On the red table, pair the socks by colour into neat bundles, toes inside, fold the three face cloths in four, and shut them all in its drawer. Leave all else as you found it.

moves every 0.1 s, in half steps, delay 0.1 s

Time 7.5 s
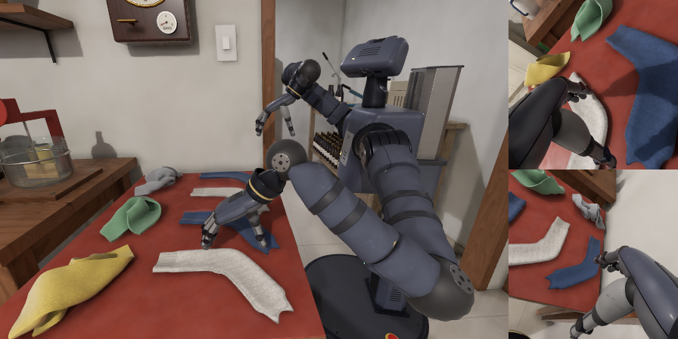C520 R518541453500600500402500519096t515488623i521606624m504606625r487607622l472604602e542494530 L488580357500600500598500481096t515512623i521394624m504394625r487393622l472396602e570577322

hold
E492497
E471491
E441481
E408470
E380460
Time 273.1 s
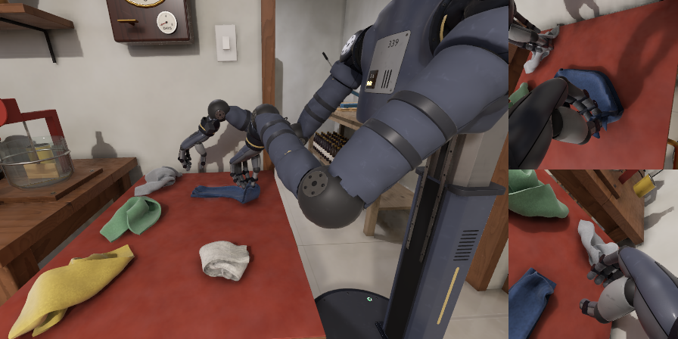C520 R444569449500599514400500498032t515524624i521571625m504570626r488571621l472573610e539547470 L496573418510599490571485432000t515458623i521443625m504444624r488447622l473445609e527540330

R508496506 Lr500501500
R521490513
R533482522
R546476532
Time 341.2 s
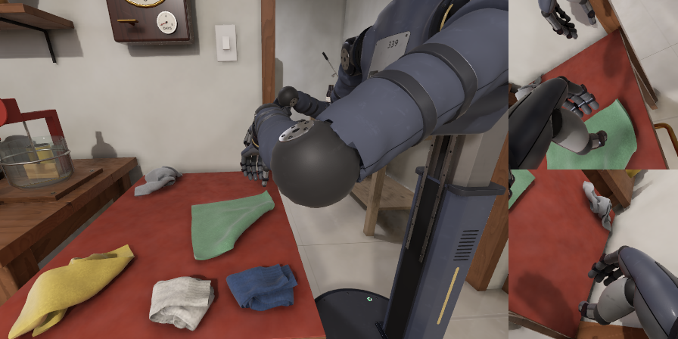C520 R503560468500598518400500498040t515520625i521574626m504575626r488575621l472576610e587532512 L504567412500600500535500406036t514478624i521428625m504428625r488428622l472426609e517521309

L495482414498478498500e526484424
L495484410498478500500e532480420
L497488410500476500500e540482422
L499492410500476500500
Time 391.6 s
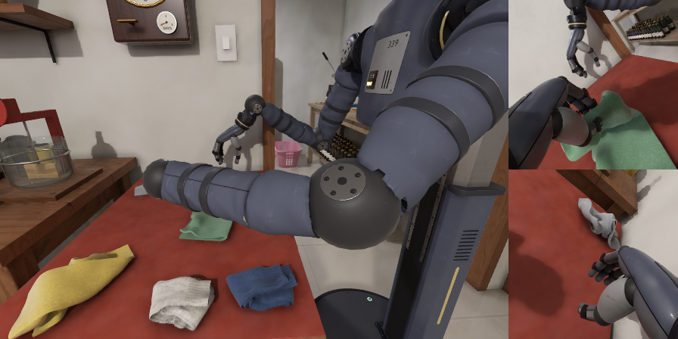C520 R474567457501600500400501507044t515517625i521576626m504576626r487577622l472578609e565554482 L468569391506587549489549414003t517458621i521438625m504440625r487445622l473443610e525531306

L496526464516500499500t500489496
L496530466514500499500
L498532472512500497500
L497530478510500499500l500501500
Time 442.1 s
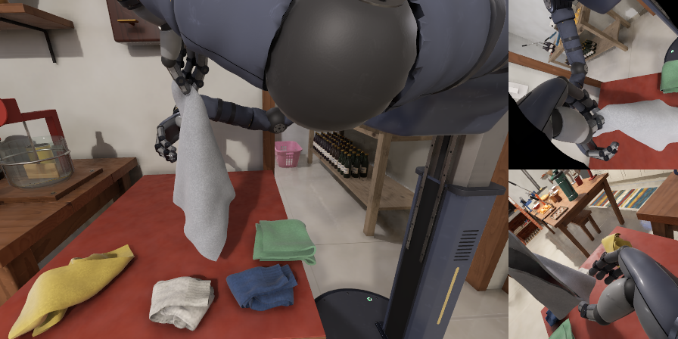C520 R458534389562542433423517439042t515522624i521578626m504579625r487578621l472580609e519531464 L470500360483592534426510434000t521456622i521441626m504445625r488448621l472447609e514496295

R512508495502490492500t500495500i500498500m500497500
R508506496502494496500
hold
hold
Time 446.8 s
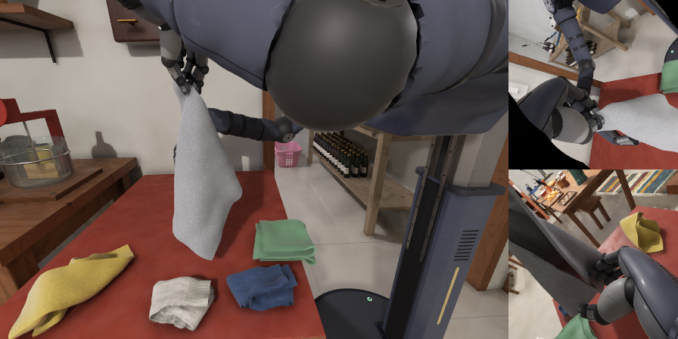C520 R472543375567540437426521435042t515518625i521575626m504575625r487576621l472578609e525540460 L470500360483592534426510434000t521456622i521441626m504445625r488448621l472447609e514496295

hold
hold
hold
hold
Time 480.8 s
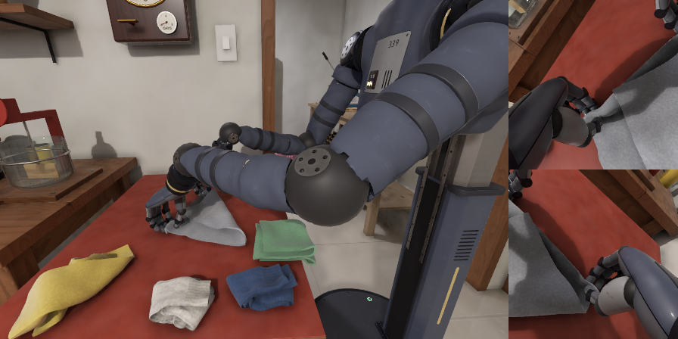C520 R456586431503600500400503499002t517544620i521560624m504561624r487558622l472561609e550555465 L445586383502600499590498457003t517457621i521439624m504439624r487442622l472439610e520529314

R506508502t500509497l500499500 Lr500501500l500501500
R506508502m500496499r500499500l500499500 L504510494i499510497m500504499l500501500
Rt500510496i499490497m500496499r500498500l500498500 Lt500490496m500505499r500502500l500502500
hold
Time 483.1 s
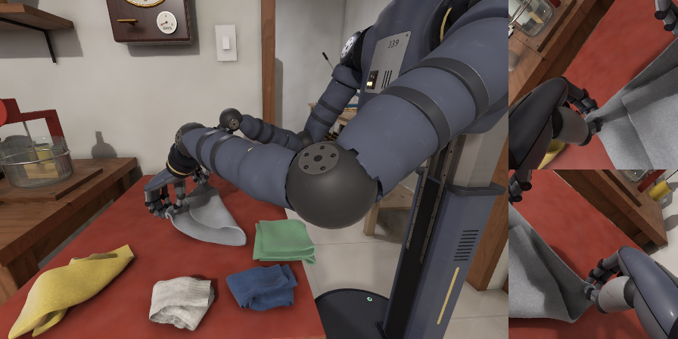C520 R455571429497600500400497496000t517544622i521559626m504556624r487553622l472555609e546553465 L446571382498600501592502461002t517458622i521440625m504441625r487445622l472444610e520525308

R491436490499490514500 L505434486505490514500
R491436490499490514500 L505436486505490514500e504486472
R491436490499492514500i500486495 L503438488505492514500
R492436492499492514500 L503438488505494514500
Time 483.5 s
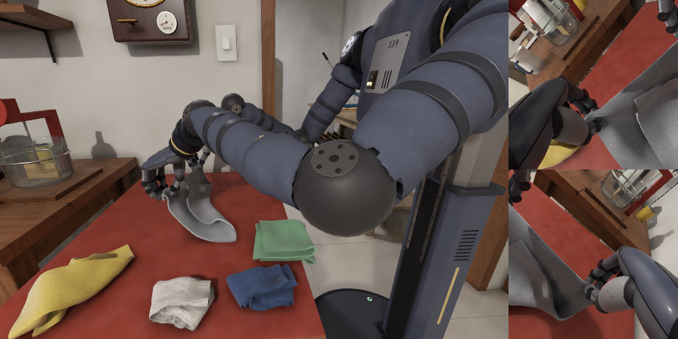C520 R452557427487599499402487489000t517544622i521559626m504556624r487552622l472554609e543551466 L447557379487599504593513467002t517458622i521440625m504441625r487445622l472444610e521523302

R489438491497492514500r500499500 L501436486505494514500
R489436489497494514500m500496499 L501436488505492514500
R489436489497494514500 L501436488505492514500
R489436491497492514500 L501438490503494512500
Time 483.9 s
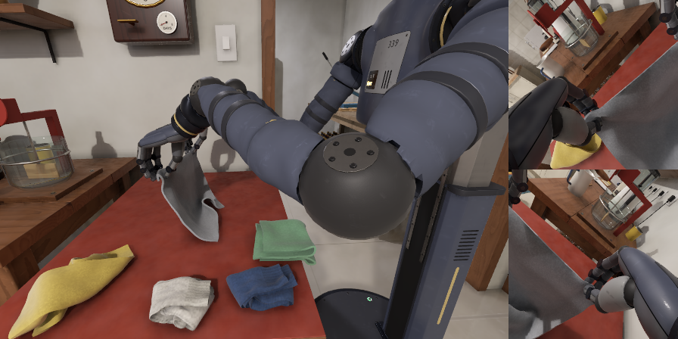C520 R450544425476597497404476485000t518544622i522559626m504555624r487552622l472554609e539548466 L447544377477597507593524473002t517457621i521440625m504441625r487445622l472444610e522521299

R492438492497492512500l500499500 L502436492503494512500
R492436494497494512500 L502436492503494512500e493480490
R492436494497494512500 L502436492503494512500e492478492
R494438494499494510500 L502440494503494512500e492480496
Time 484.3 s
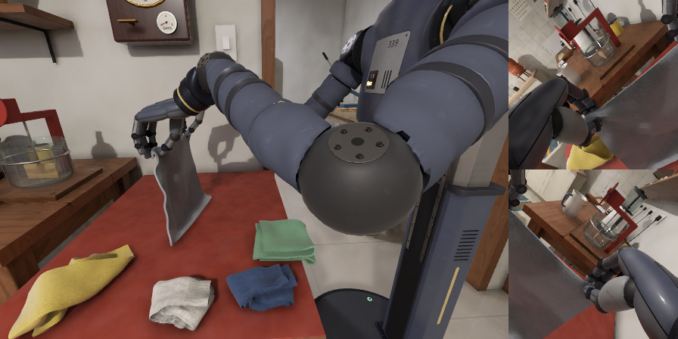C520 R447530423467594493408467480000t518544622i522559626m504555624r487552622l472553609e534545466 L446530375468594508592533478002t517457621i521440625m504441625r487445622l472444610e521517297

R494446496499496510500 L502446496503494510500
R496458498498496508500 L502458498500496506500
R496472500 L502472500500498504500m500506498
R498484500498498502500 L500484500
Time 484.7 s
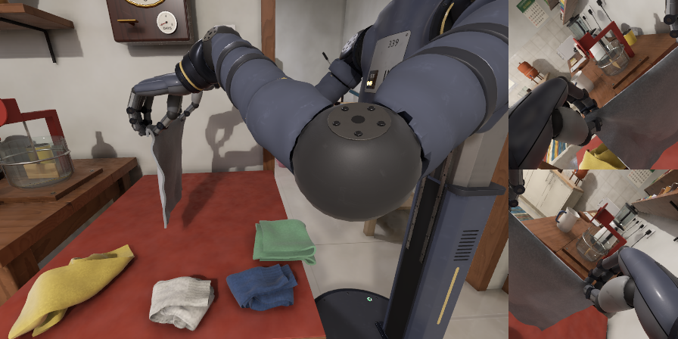C520 R446519423462592491411461477000t518544622i522559626m504555624r487552622l472553609e530541466 L447520374462592508590539481002t517457621i521440625m504441625r487445622l472444610e519514297

L500494500r500501500
hold
Ll500501500
hold
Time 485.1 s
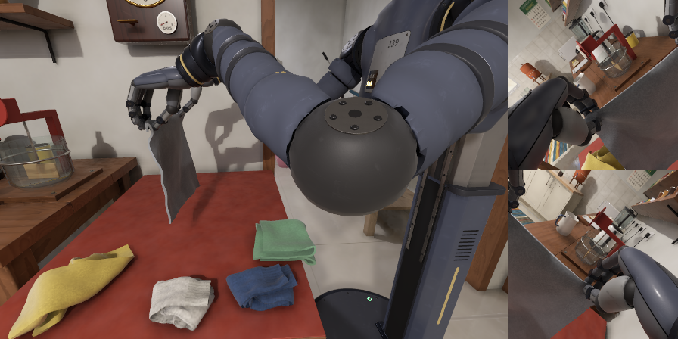C520 R446518422461592490411460477000t518544622i522559626m504555624r487552622l472553609e530541466 L447518374461592508590539481002t517457621i521440625m504441625r487446622l472444610e519514297

L500500500
hold
hold
hold
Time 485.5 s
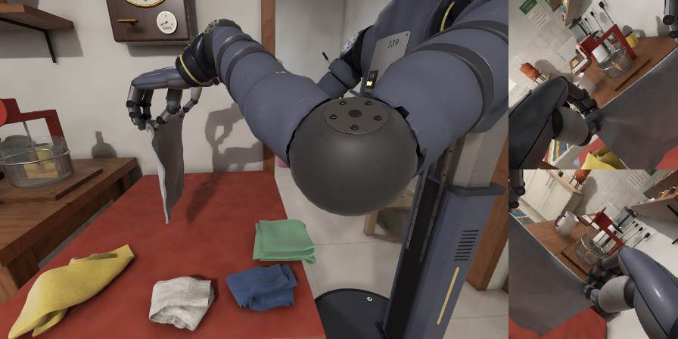C520 R446518422461592490411460477000t518544622i522559626m504555624r487552622l472553609e530541466 L446518374461592508590539481002t517457621i521440625m504441625r487446622l472445610e519514297

hold
hold
hold
hold
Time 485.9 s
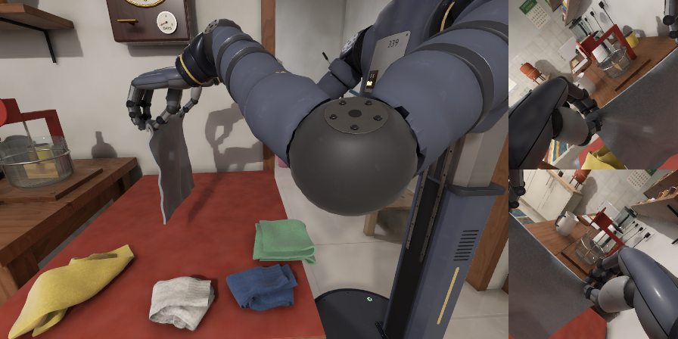C520 R446518422461592490411460477000t518544622i522559626m504555624r487552622l472553609e530541466 L446518374461592508590539481002t517457621i521440625m504441625r487446622l472445610e519514297

hold
hold
hold
hold
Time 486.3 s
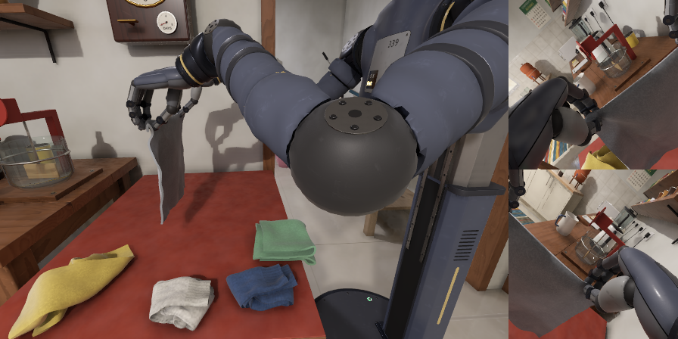C520 R446518422461592490411460477000t518544622i522559626m504555624r487552622l472553609e530541466 L446518374461592508590539481002t517457621i521440625m504441625r487446622l472445610e519514297

hold
hold
hold
hold
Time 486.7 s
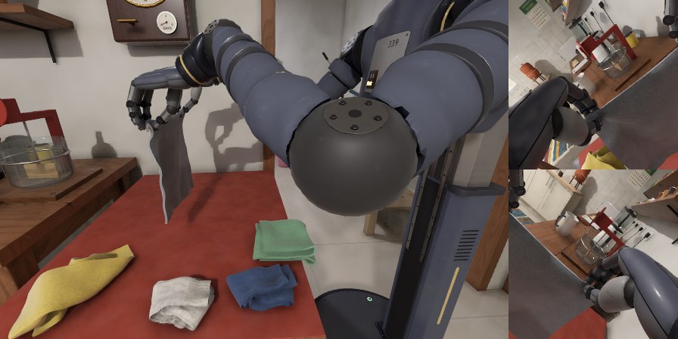C520 R446518422461592490411460477000t518544622i522559626m504555624r487552622l472553609e530541466 L446518374461592508590539481002t517457621i521440625m504441625r487446622l472445610e519514297

hold
hold
hold
hold
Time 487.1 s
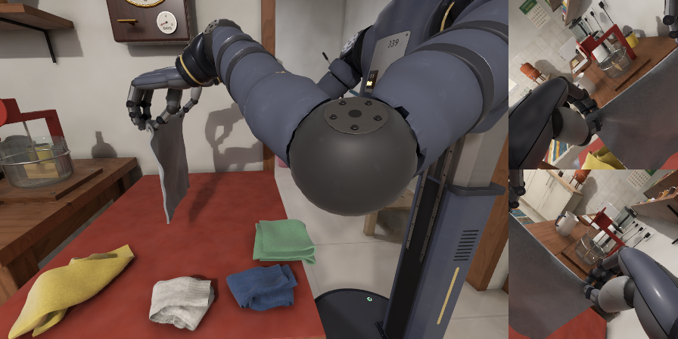C520 R446518422461592490411460477000t518544622i522559626m504555624r487552622l472553609e530541466 L446518374461592508590539481002t517457621i521440625m504441625r487446622l472445610e519514297

hold
hold
hold
hold
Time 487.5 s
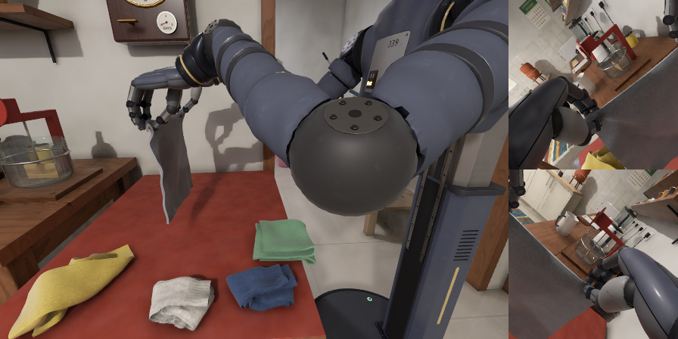C520 R446518422461592490411460477000t518544622i522559626m504555624r487552622l472553609e530541466 L446518374461592508590539481002t517457621i521440625m504441625r487446622l472445610e519514297

Lt501487495
hold
hold
Li500513496
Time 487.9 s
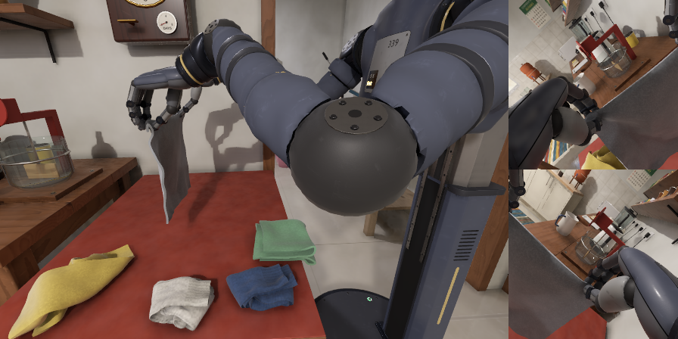C520 R446518422461592490411460477000t518544622i522559626m504555624r487552622l472553609e530541466 L446518374461592508590539481002t517457622i521440625m504441625r487446622l472445610e519514297

hold
hold
Lm500507497r500501500
hold
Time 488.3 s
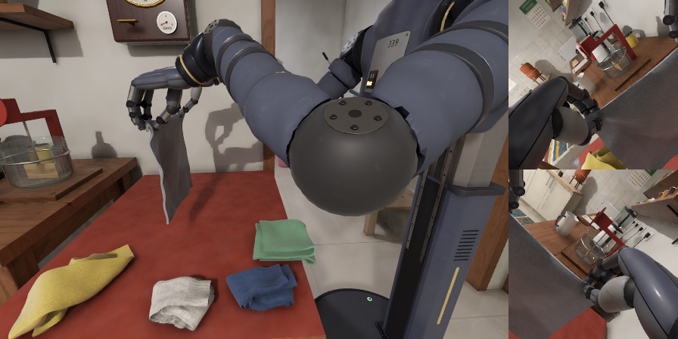C520 R446518422461592490411460477000t518544622i522559626m504555624r487552622l472553609e530541466 L446518374461592508590539481002t517457622i522440626m504441625r487446622l472445610e519514297

L500500500
R494502500 L494502502
R488506501 L488506507
R480514503 L483514511
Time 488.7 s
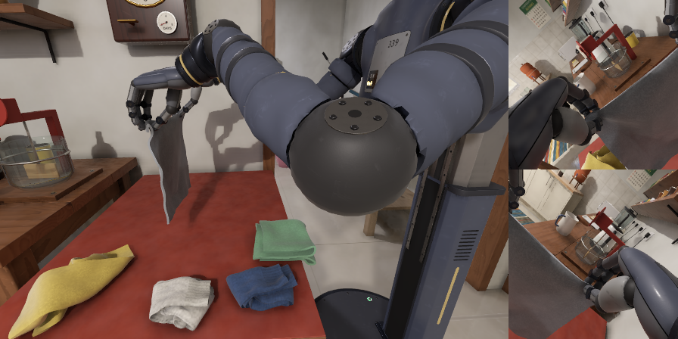C520 R445518423461592490411460477000t518544622i522559626m504555624r487552622l472553609e529541466 L446519374461592508590539482002t517457622i522440626m504441625r487447622l472445610e519514298

R478522505 L479520515
R486528505500502498500 L487528517
R498534506 L499534516
R510540507502500498500 L513540511500500498500
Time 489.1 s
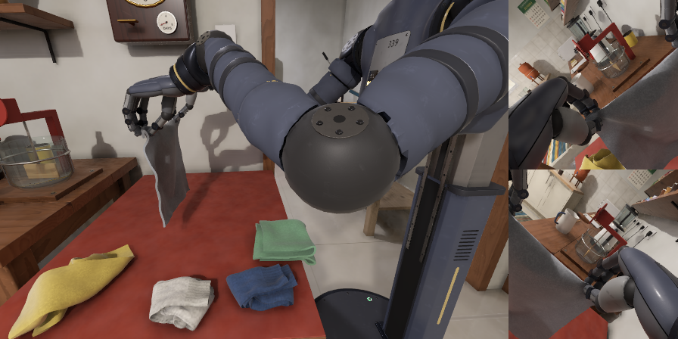C520 R441523423462592490411461478000t518544622i522559626m504555624r487552622l472553609e531543466 L442524377462592508590539481002t517457622i522440626m504441625r487447622l472445610e518517301

R521544511 L521542509
R525542509 L524542507
R526540507 L526540507
R528536504 L528538504e516516491
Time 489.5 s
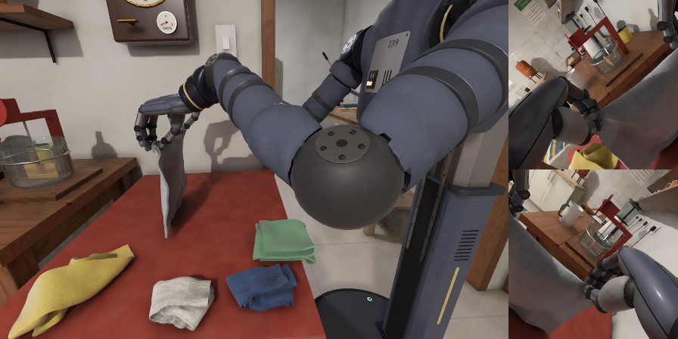C520 R445533425463592491410462477000t518544622i522559626m504555624r487552622l472553609e539548469 L447533379463592508590538481002t517457622i522440626m504441625r487447622l472445610e522522301

R530534502500500498500 L530536502
R534534502 L534534500500500498500
R536532502 L536532502
R538532502 L536530502
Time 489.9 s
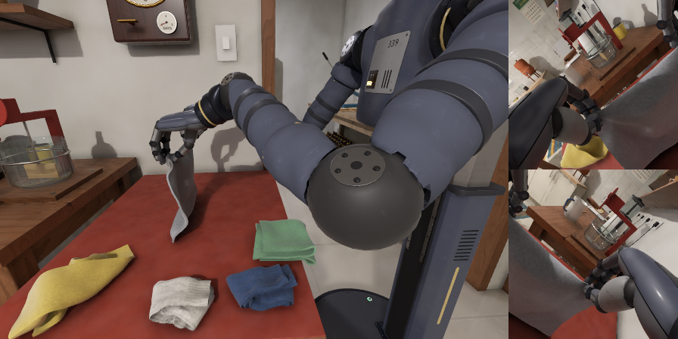C520 R452540426464593491410463477000t518544622i522559626m504555624r487552622l472553609e547552471 L453540379463593508591538481002t517458622i522440626m504441625r487447622l472445610e525526299

R538530502 L538530504l500501500
R538530502 L540532502
R536530502 L538530500
R536532502 L536530500
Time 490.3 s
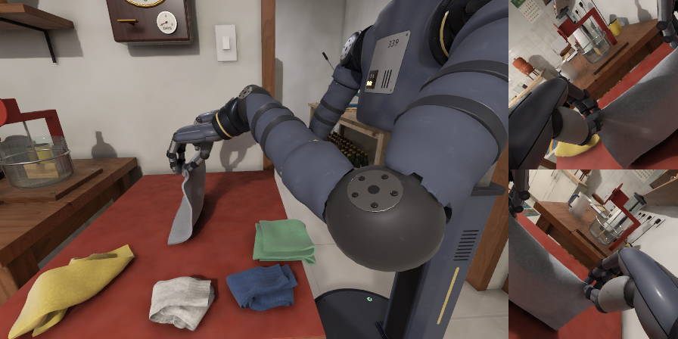C520 R460547426464593491410463477000t518544622i522559626m504555624r487552622l472553609e557555473 L461547380463593508591538481002t517458622i522440626m504441625r487447622l472445610e530531297

R536532500 L536532502
R536530502 L536532502e520516491
R538530502 L536530502e520514491
R538530502 L536530500e522516493
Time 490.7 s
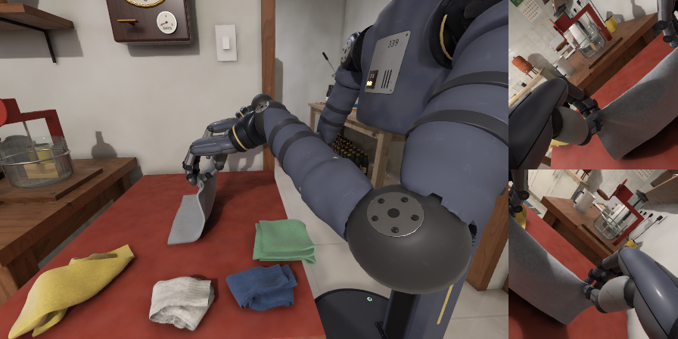C520 R468553426464593491410463478000t518544622i522559626m504555624r487552622l472553609e567557475 L469553380463593508591538481002t517458622i522440626m504441625r487447622l472446610e535534296

R536530500 L536528502e524516495
R534526500 L534526502e522514495
R528522500 L530522500e518512495
R520516501 L520516501
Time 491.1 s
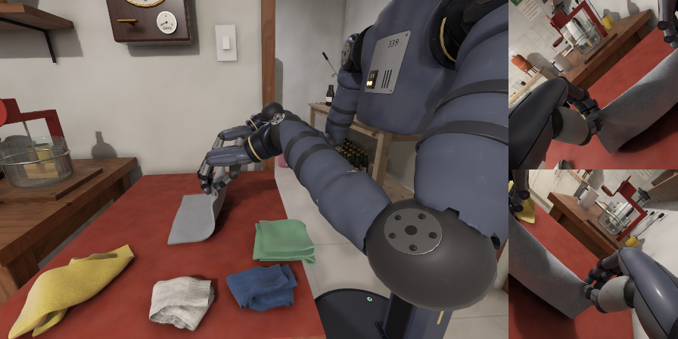C520 R476559427464593491410463477000t518544622i522559626m504555624r487552622l472553609e577558476 L477559380463593508591538481002t517458622i522440626m504441625r487447622l472446610e539537294

R512508499 L512510501
R504504500
hold
hold
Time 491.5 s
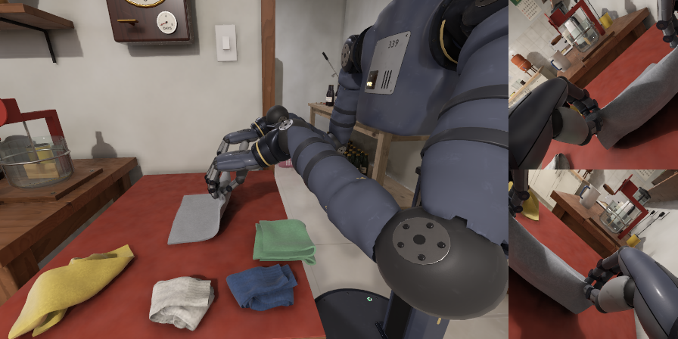C520 R478561427464593491410463477000t518544622i522559626m504555624r487552622l472553609e579558476 L479561380463593508591538481002t517458622i522440626m504441625r487447622l472446610e540538294

hold
hold
R494500500 L496500498
R488500499500498498500 L490500497500498498500
R478500497502496494500 L482500495500498494500
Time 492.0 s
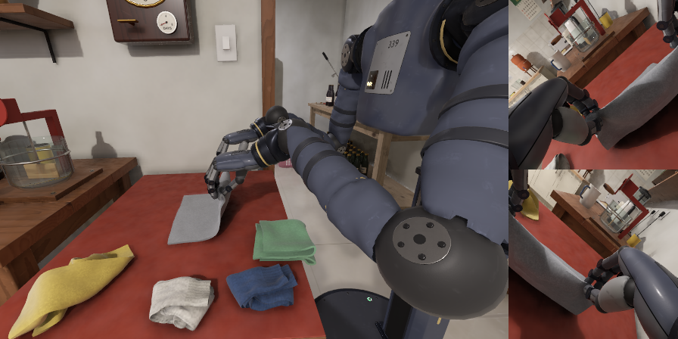C520 R477561426464593491410463477000t518544622i522559626m504555624r487552622l472553609e577558476 L478561380464593507591537482002t517458622i522440626m504441625r487447622l472446610e540538294

R468500498504496492500 L474502495498496492500
R458502498503496490500 L466502496497496490500t500486494
R454504497503496490500 L462504494497496488500
R454506495503496488500 L462506492497496488500
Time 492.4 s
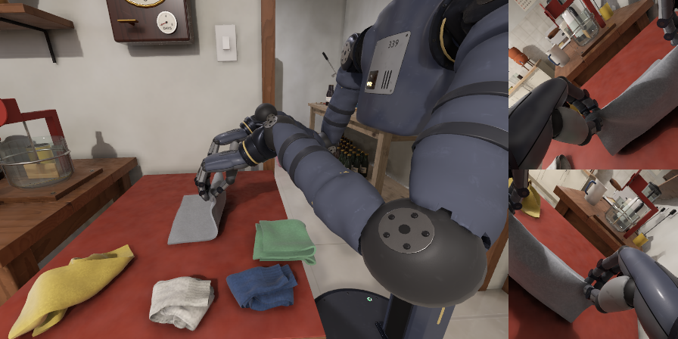C520 R469562426471595492408470474000t518544622i522559626m504555624r487552622l472553609e566557475 L471562379471595505594530484002t517458622i522440626m504442625r487447622l472446610e536536297

R454508495503496488500 L464506492499496488500
R454508497503496488500 L464508494499496488500e477484511
R456512496503496488500 L464514496497496486500
R458518496503496488500 L464520496497496486500
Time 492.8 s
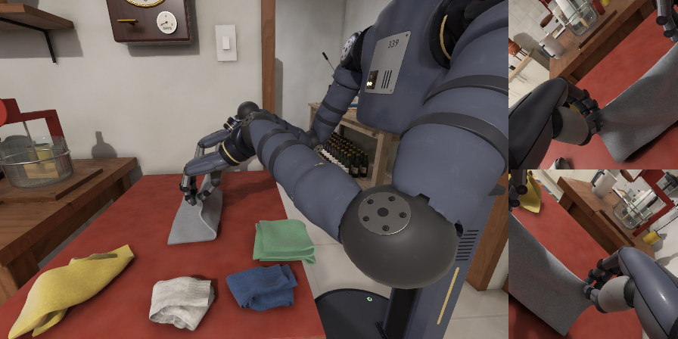C520 R459564425481598494407480470000t518544622i522559626m504555624r487552622l472553609e554554473 L464564378480598503597521486002t517458622i522441626m504442625r487447622l472446610e531533299

R458524496505496488500 L466524496499496486500
R460526496505496488500 L466526496499498486500
R462528494505498486500 L468528496499498486500
R464530496505500486500 L470530496497498486500
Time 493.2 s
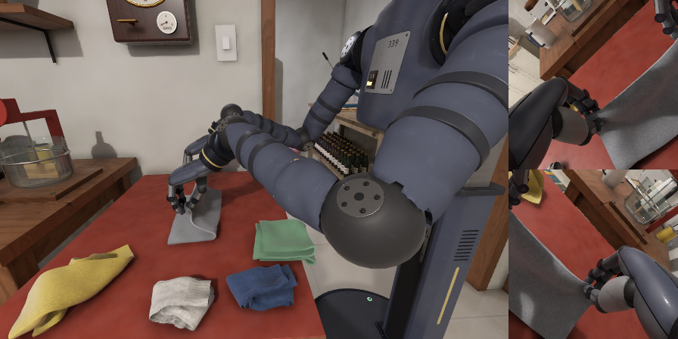C520 R451570424491600497406490467000t518544622i522559626m504555624r487552622l472553609e544550470 L457570377490600501599510488002t517458622i522441626m504442625r487447622l472446610e528532304

R466530496503500488500 L474530497497500486500
R470534496503500488500 L476532497499500486500
R472536498505500488500 L476534497499500488500
R476534497505500490500 L480534497499500488500
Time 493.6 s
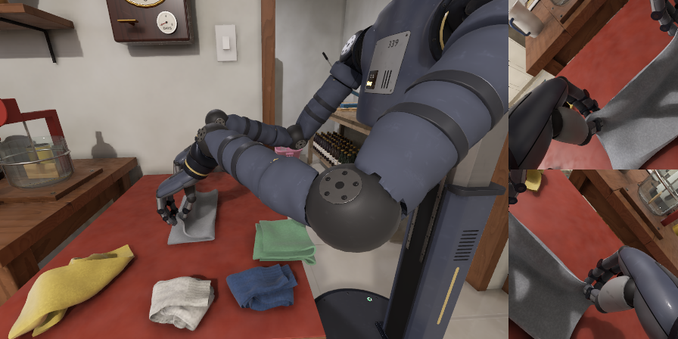C520 R444577424501600500406501467000t518544622i522559626m504554624r487552622l472553609e536547465 L452577376501600500599499488002t517458622i522441626m504442625r487447622l472446610e525532308

R480530499504500492500 L484532497499500490500
R486522499502500494500 L490524499500500494500
R492514498502500496500 L494514500498500496500
hold
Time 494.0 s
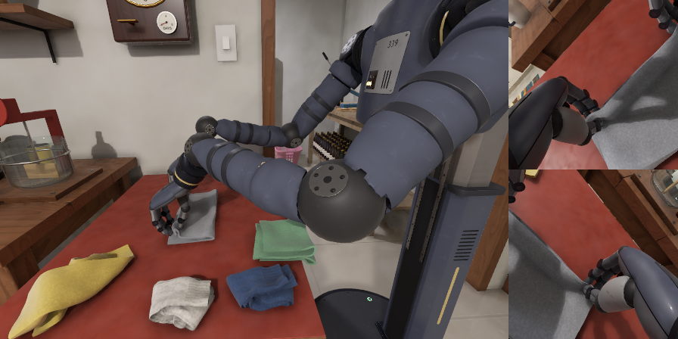C520 R441582424506600502406507467000t518544622i522559626m504554624r487552622l472553609e533545463 L449582376506600499599494488002t517458622i522441626m504442625r487447622l472446610e523532312

L500500500
hold
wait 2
R496502500 L498502500
R494504498t499509496i499490496m500499499r500502500l500502500 L494504500t500491497i499509497m500504499r500498500l500498500
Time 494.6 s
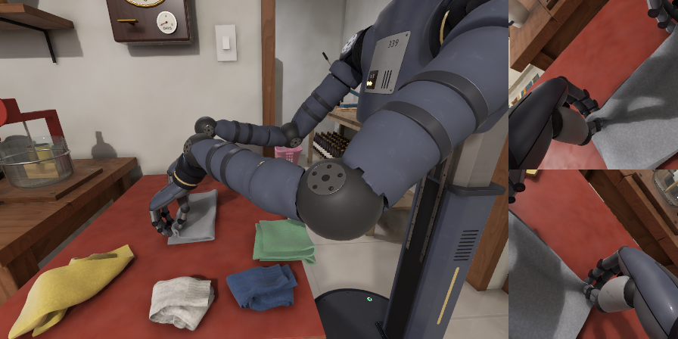C520 R441582424506600502406507467000t518544622i522559626m504554624r487552622l472553609e532545462 L449582376506600499599494488002t517458622i522441626m504442625r487447622l472446610e523531312

R492504496t498495501i499500499m500506501r500509500l500508500 L490506501t499504501i499500499m500497500r500491500l499492500
R492504496t497490502i499501499l500507500 L490504501t498509502i500498500m500496500l500493500
R492502496t497480502i499510499m500515501r500516500l501511500 L492502500t498518502i500489500m500489500r500491500l502490500
R492500496t498488501i500505500m500504500r500505500l500506500 L492500502t499511501i500495500m500496500r500496500l501495500
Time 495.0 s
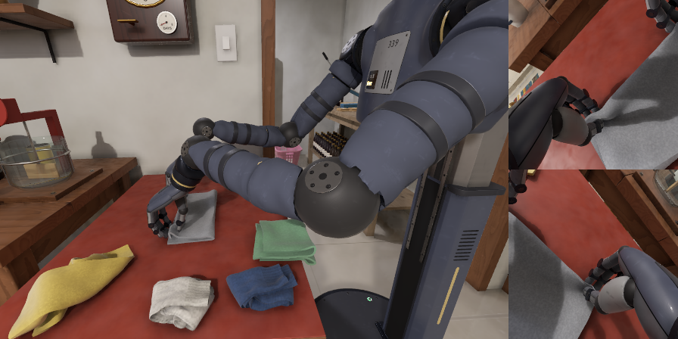C520 R439583423507600502406507467007t516538623i521559625m504560625r487560621l472560609e531544461 L447583376506600499599493488010t516464624i521439625m504439625r487439622l472439610e523531313

R492496496t499487500i500510500m500509500r500510500l500511500 L492496502t500512500i500490500m500491500r500490500l500488500
R494494496t500497500i500503500m500502500r500503500l500506500 L492492502t500502500i500499500m500499500r500495500l499495500
R494492496t500491500i500509500m500510500r500510500l500511500 L492492500t500508500i500492500m500491500r500489500l500490500
R496492498l500508500 L496494500l500493500
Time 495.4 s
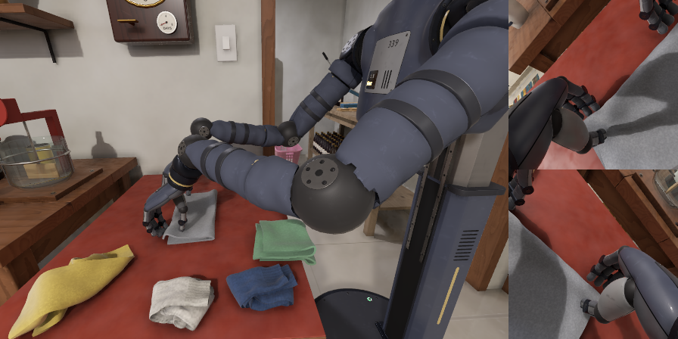C520 R438583422506600502406507467030t515524624i521569625m504569625r487569622l472571610e530543460 L446583376506600499599494488031t515476624i521431626m504431625r487431622l472429610e522530314

L498496500t500505500
hold
hold
hold
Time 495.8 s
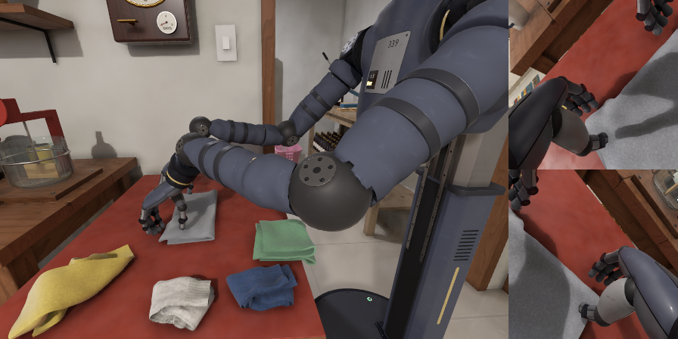C520 R437582422506600502406507467042t515518624i521575625m504575625r487576622l472578610e529543460 L445582377506600499599494488042t515482624i521425625m504424626r487424622l472422610e521530315

R500490500500500502500 L500492500
R500480502498502504500 L500480500502500504500t500501500i500499500r500499500e497490488
R502462504498504506500 L502460498502502508500
R504450506496504508500 L502448500502504508500
R505452510498506506500 L502452502500506506500
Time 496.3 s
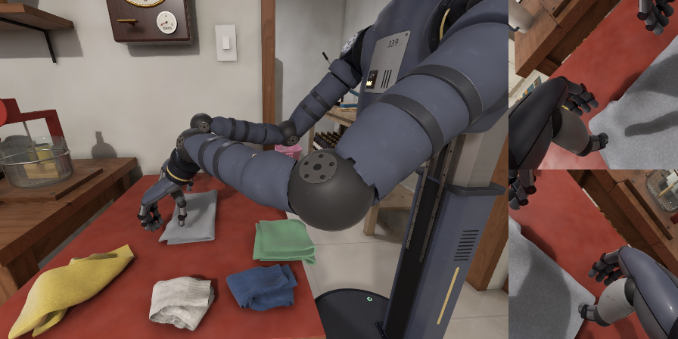C520 R437576423503600501405503469042t515518624i521575625m504575625r487576622l472578610e530543462 L445576376503600500599497487043t515482624i521424625m504424626r487423622l472422610e521528311

R507464516498508504500 L502466506500510504500
R511476523500508502500 L503480514500518502500
R518484529500508500500 L503488522500524500500
R522486537500508500500 L508490532500528500500
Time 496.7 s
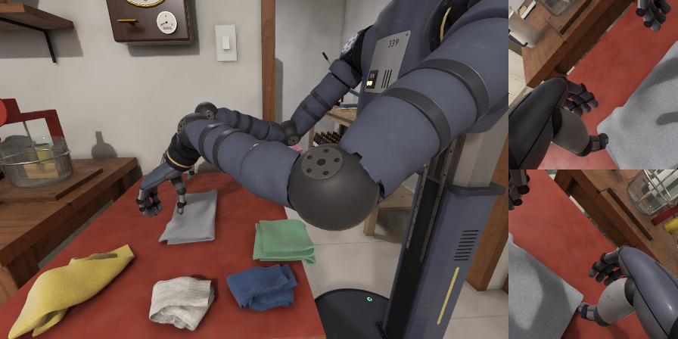C520 R439569427500600500403500474042t515518624i521575625m504575625r487576622l472578610e533544465 L445570378500600500597500477043t515483624i521424625m504424626r487423622l472422610e520526310

R526488543500510500500 L510492538500532500500
R530490544500510500500 L512494541502536500500
R532492544500510498500 L513496545502538500500
R530494542500510498500 L511496545500538500500
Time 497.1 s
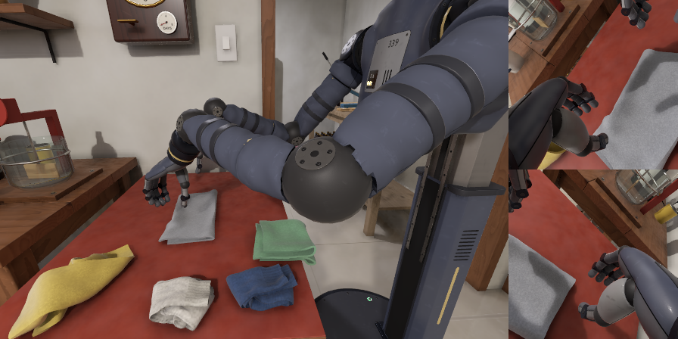C520 R445567435499600500402500481042t515518624i521575625m504575625r487576622l472578610e538546471 L448568386500600500589500454043t515483624i521424625m504424626r487423622l472422610e518525312

R530498538500510500500 L510496543500536500500
R528498533500510500500 L510498541500534500500
R528500529500510500500 L510500540500534500500
R527500525500510498500 L508500538502532500500
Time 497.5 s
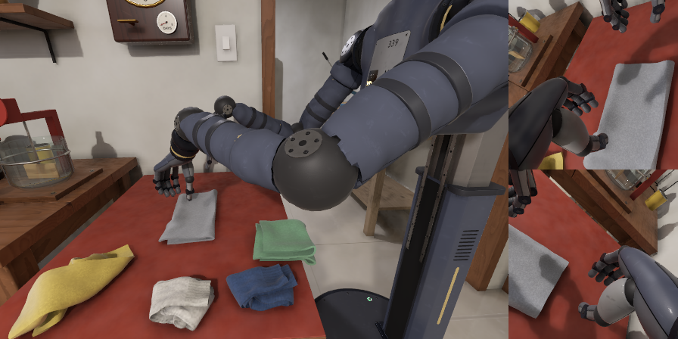C520 R451566443500600500401500488042t515518624i521575625m504575625r487576622l472578610e544548476 L450568396500600500574499432043t515483624i521424625m504424626r487423622l472422610e516523317

R527500525500510498500 L508502538502532500500
R527500523500510500500 L510504538500532500500
R529500520500510500500 L510504540500534500500
R529500520500510500500 L508504540500532500500
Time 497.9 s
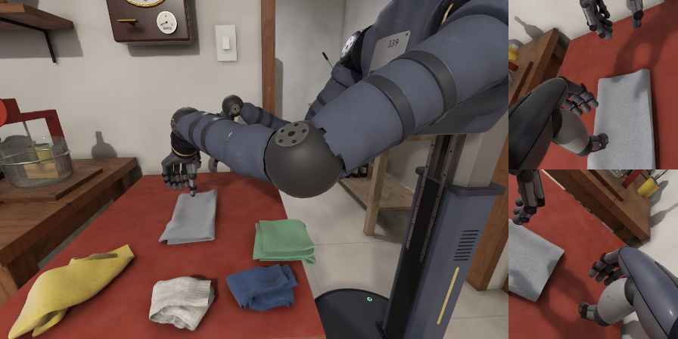C520 R457566448500600500400500496042t515518624i521575625m504575625r487576622l472578610e550550479 L452568404500600500555500417043t515483624i521424625m504424626r487423622l472422610e514522323

R527500519502508500500 L506504540500532500500
R527500519502508500500 L506506542500532500500
R527500517500508498500 L504508544502530500500
R529500516500506498500 L503512548500528500500e493486554
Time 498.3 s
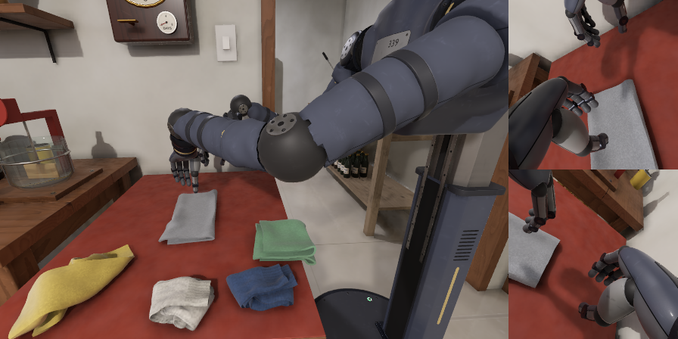C520 R463566452500600500400500502042t515518624i521575625m504575625r487576622l472578610e555551481 L453570413501600500534500406043t515483624i521424625m504424626r487423622l472422610e512520333

R527500515500504500500 L501516550500526500500e489478561
R525502513500504500500 L499522548500522500500e492476567
R521502511500504500500 L496526544500518500500e500476568
R514502507 L498522532500512500500e503482556
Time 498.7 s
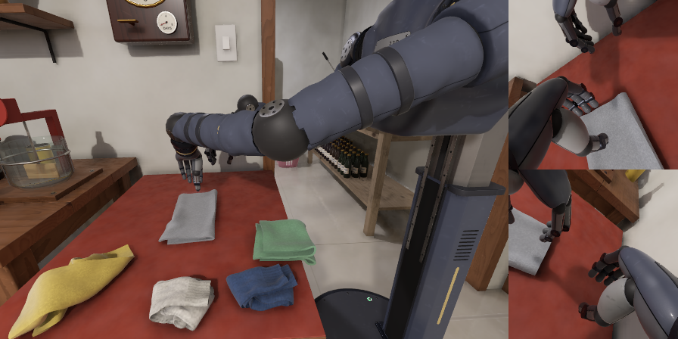C520 R469566455500600500400500506042t515518624i521575625m504575625r487576622l472578610e560552483 L453574423501600500517500401043t515483624i521424625m504424626r487423622l472422610e511515347

R508502504 L499514520500506502500e502490534
L498506508
hold
R500500500
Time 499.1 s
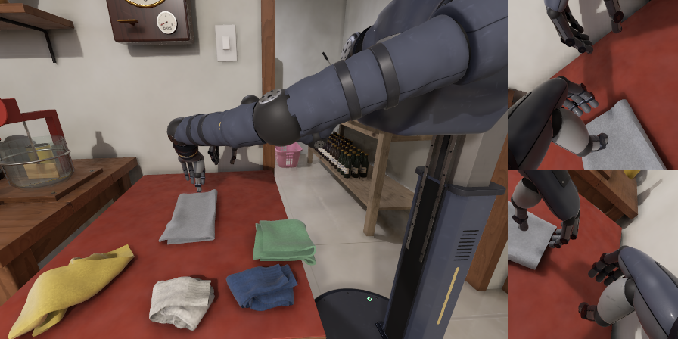C520 R470566456500600500400500506042t515518624i521575625m504575625r487576622l472578610e561552484 L453576427500600500512500401043t515483624i521424625m504424626r487423622l472422610e511514352

hold
L500502500
L500504500
L498508500498502498500
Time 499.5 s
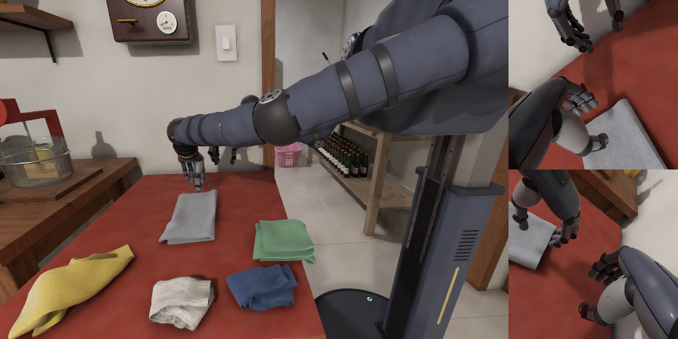C520 R470566456500600500400500506042t515518624i521575625m504575625r487576622l472578610e561552484 L453577427500600500512500401043t515483624i521424625m504424626r487423622l472422610e511514352

L496516500496502498500
L494522502496502500500e504486536
L496526502494500500500
L498522500494500500500t500499500i500501500r500501500
